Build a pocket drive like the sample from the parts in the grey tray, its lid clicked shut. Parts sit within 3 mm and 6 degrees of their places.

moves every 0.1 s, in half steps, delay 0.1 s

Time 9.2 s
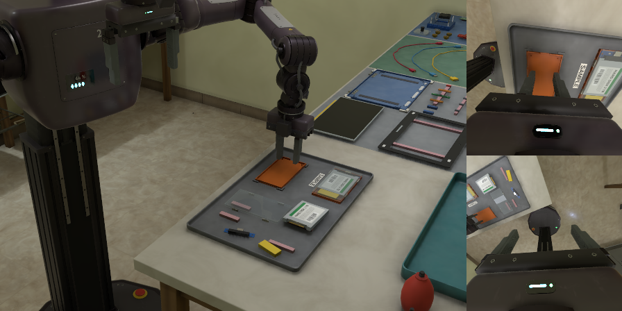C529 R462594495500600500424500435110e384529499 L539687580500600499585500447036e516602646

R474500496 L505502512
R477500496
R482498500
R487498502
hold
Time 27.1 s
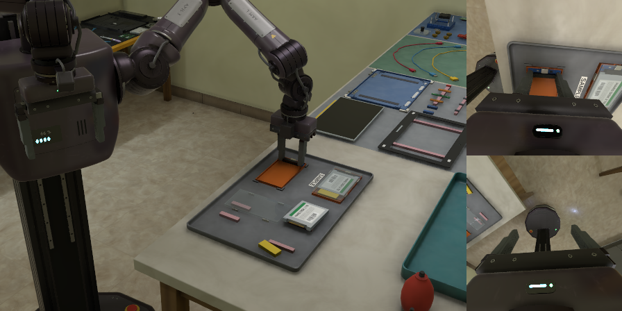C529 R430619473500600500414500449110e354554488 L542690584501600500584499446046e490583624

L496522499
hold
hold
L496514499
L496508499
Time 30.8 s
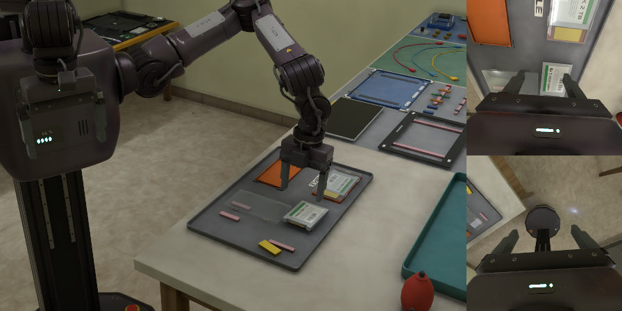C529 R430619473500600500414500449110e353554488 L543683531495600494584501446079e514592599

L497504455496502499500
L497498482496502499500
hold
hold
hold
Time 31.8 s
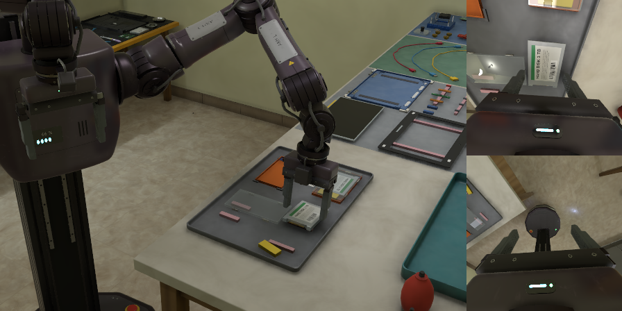C529 R430619473500600500414500449110e353554489 L543687520494599491584500446079e516590590

L496508499
hold
hold
hold
hold
L497498500499500499480
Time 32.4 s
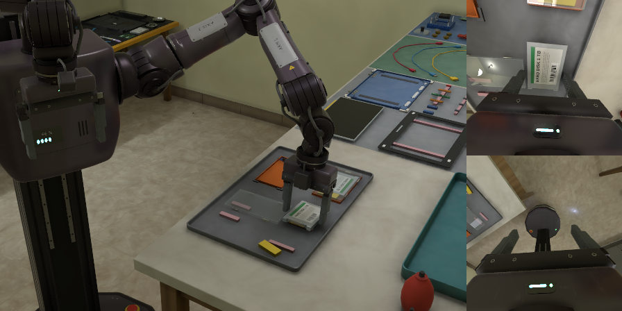C529 R430619473500600500414500449110e353554489 L543689520494599491584500446079e516591590

hold
L499498501500500500500
hold
hold
hold
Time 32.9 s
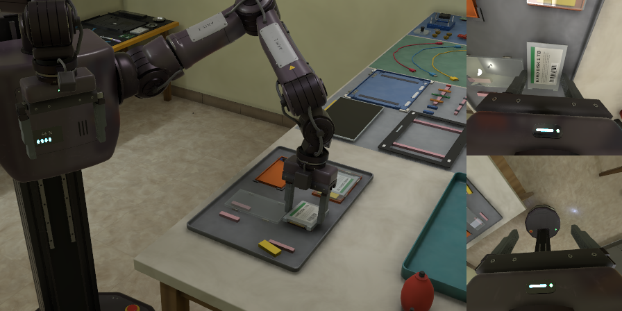C529 R430619473500600500414500449110e353554489 L543689520494599491584500446069e516591590

L496496502
L496488502
L497478503500502500500
L495468509500514500500
L494462516499528499500
L493472529499546499500
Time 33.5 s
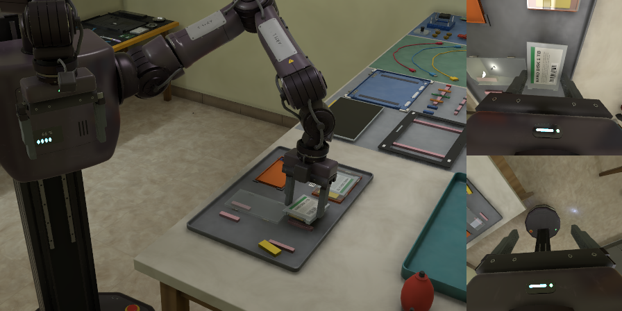C529 R430619473500600500414500449110e353554489 L542684521493599491580500439069e515590591

L492486539497560500500
L491494543497568500500
L488496543499570499500
L491496543499570499500
L490496545497570497500
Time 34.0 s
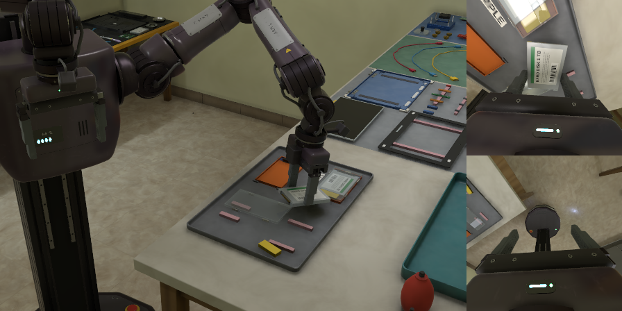C529 R430619473500600500414500449110e353554489 L541682532489599494531498405069e511586597

L490498545497570497500
L491498543498570496500
L491498543498570496500
L491498543497572497500e475470502
L493498544497572497500e473468500
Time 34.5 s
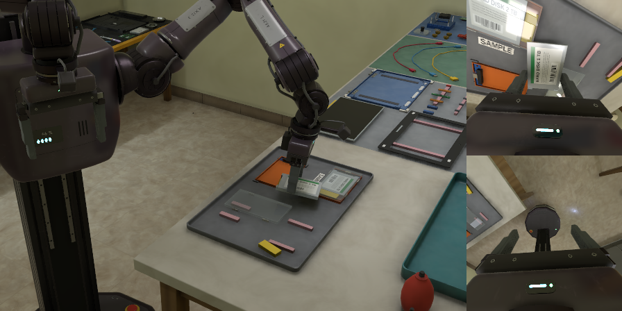C529 R430619473500600500414500449110e353554489 L539682544489599499464495407069e505580600

L493496544498570496500
L493496544497570495500e478484513
L494498543497570495500e482494524
L494498543497570495500e483500528
L493498542497570495500e481502531
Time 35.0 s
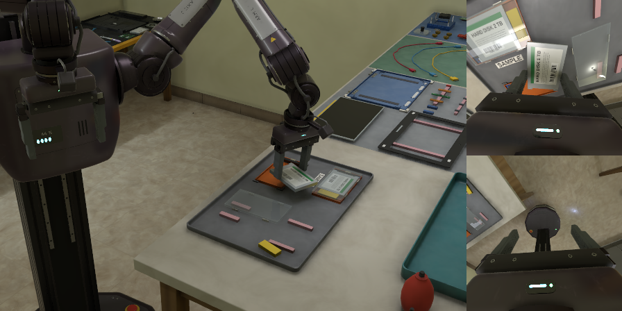C529 R430619473500600500414500449110e353554489 L538682556494600502413496450069e498574604

L493498542497570495500e481506537
L493498542497570495500e481510539
L493504542497570495500e479508535
L493510542498570493500e479510532
L494516540498568493500e479510530
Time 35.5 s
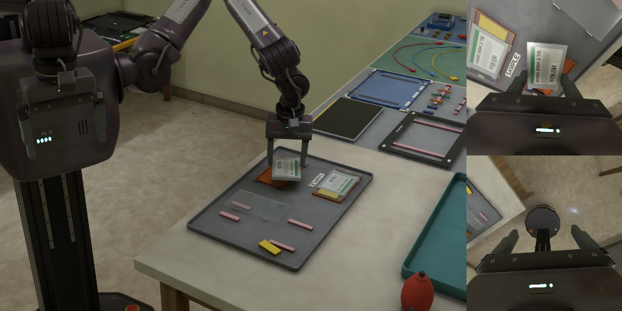C529 R430619473500600500414500449110e353554488 L536683567500600500401500516069e491575614

L494518534497560495500e480502520
L494514524498542496500
L497508513500524497500
L498502506
L497498503499502499500
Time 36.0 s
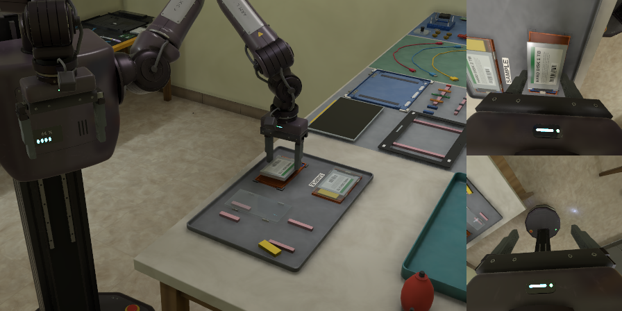C529 R430619473500600500414500449110e354554489 L536687574504600498416504554069e487575619

L497498500
L497498500500500500500
hold
hold
L499502499
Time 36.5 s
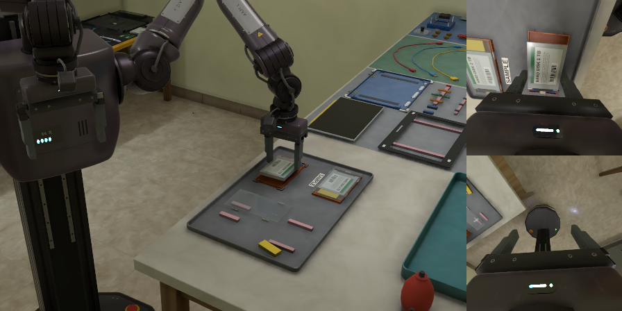C529 R430619473500600500414500449110e354554489 L536687574504600498416505554069e487575619

L499506499499502499500
L497508500
L496506502
L495502503
L492500503
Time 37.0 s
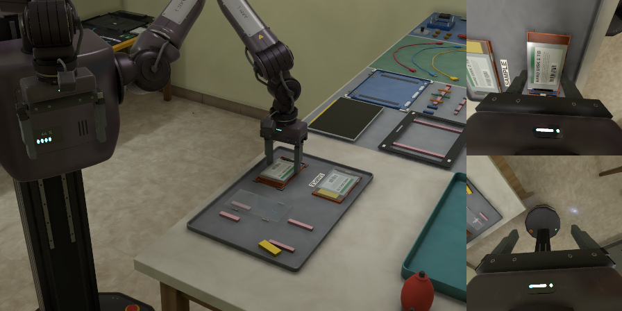C529 R430619473500600500414500449110e354554489 L536689574504600497417505555069e487576619

L493498502502500504500
L496500502502500507500
L500502500499500507500
L501502501496500507500
L503500505498500506500
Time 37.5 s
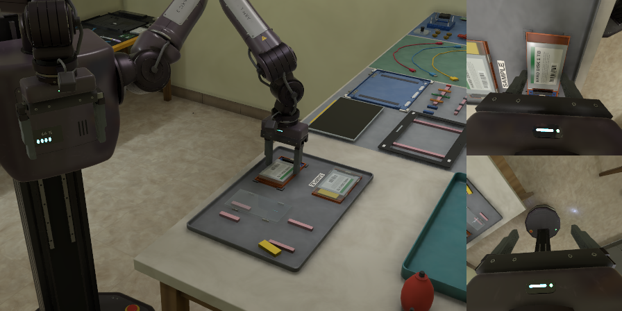C529 R430619473500600500414500449110e354554489 L535690574499600497416501555069e489576618

L503500508
L503500508
L505502510
L503502508501500499500
L502500507503500497500
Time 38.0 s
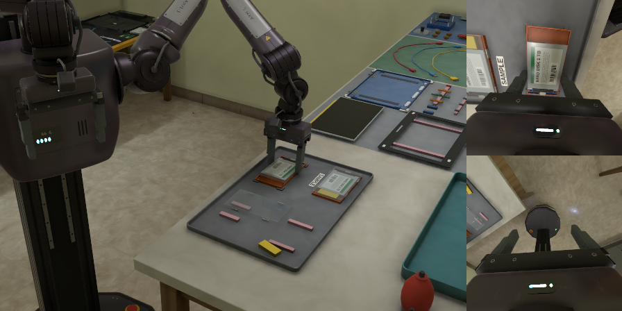C529 R430619473500600500414500449110e354554489 L537690576498600497416500555069e490577618

L500500506504500496500
hold
L499500501503500497500
L497498500
hold
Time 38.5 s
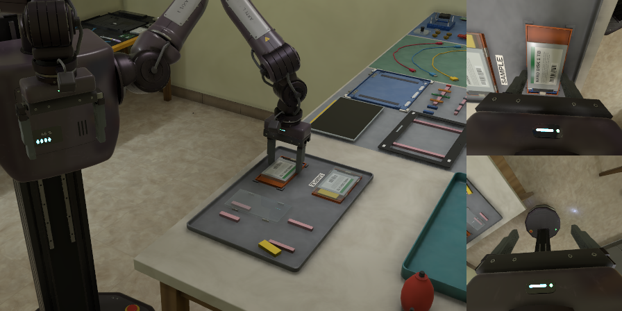C529 R430619473500600500414500449110e354554489 L537690576500600500416500554069e490576617

L497498500
hold
hold
L497498500501500499510
L497498500501500499508
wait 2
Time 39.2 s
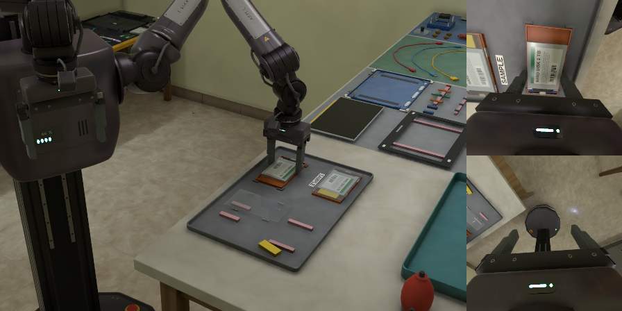C529 R430619473500600500414500449110e354554489 L537690576500600500416500554069e490576617

hold
hold
hold
L497492500
L497484500
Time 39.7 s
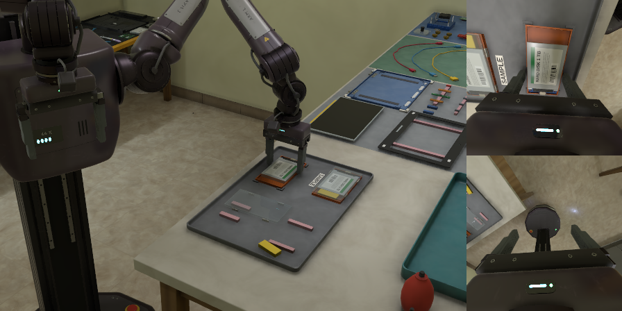C529 R430619473500600500414500449110e354554489 L537690576500600500416500554077e490576617

L497480500
L497480500
L499486501
hold
hold
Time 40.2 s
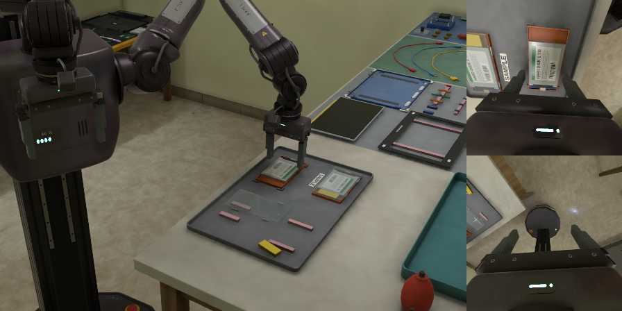C529 R430619473500600500414500449110e354554489 L537686576501600500416500554077e488575617

hold
L497494500500500500482
L496488496
L492484479500502500500
L487484457500504500500
L483488426500508500500
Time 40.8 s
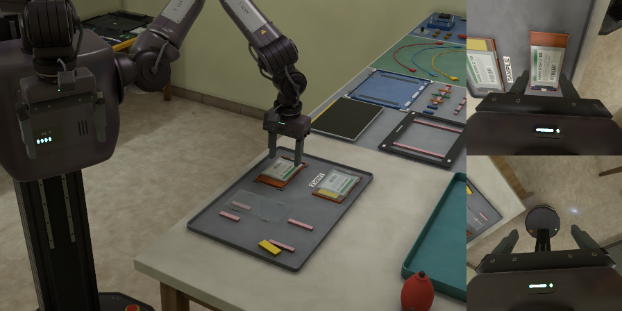C529 R430619473500600500414500449110e354554489 L536684573500600500417500555059e487574617

L480494399500510500500
L478496389500510500500
L476498388500510500500
L476498388499510501500
L476498385499510501500
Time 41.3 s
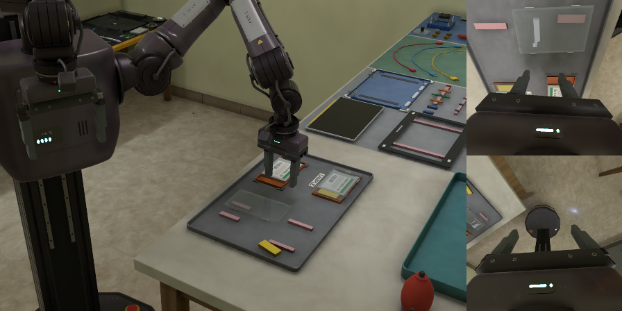C529 R430619472500600500414500449110e354554489 L531683545500600501422500563059e500578607

L476496385499510499500
L476498385499510499500
L476502385497510500500
L476506385497510500500e515506396
L478510389497510500500e521528404
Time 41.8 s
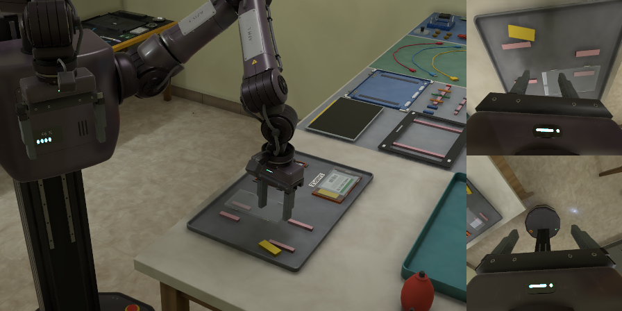C529 R430619473500600500414500449110e353554489 L525684513500600501428499569059e510578581

L480512402499510499500e519538415
L486508431499508499500e509526439
L491502462e501510463
L494498486
hold
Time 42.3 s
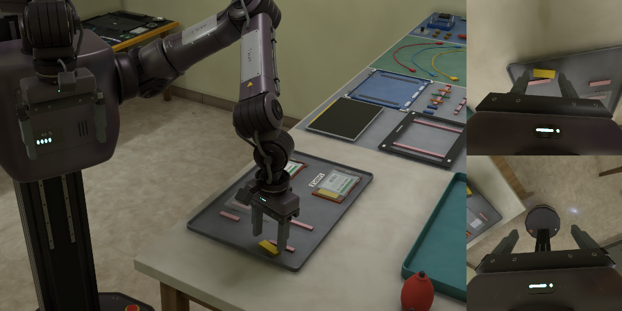C529 R430619472500600500414500449110e353554489 L521686493500600501433499574059e513584562

hold
hold
L497502500
L497506500
L496514502
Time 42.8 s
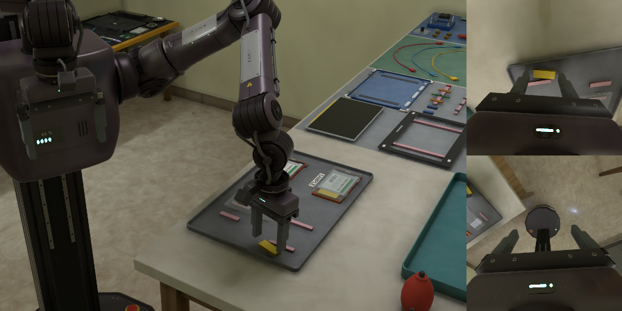C529 R430619473500600500414500449110e353554489 L521687493500600500433500574059e513585562

L499518501
L499516501
L499510501
hold
hold
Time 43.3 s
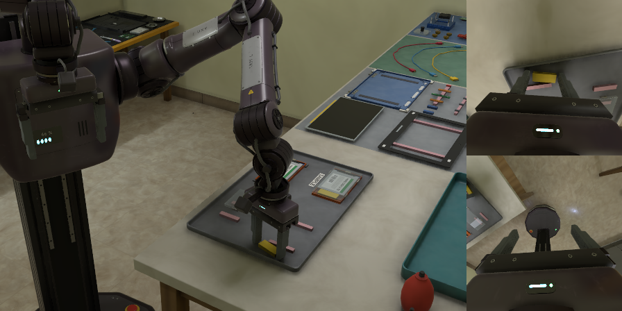C529 R430619473500600500414500449110e353554489 L521691493500600500433500574059e514586560

hold
L497498500500500500483
L497498500
hold
hold
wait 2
